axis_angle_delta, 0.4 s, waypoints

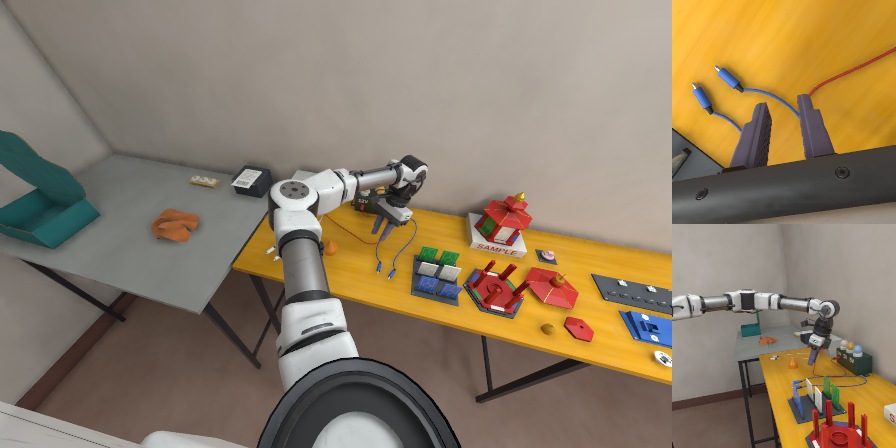R 773 -13 76, -26 25 -93, 69 73 0, 25. Camera 248 17 656, 67 14 -72, 20 -98 0

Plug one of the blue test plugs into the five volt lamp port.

position: -3.2 -1.4 -1.3; rotation: -0.03 -0.03 1.00 28.9
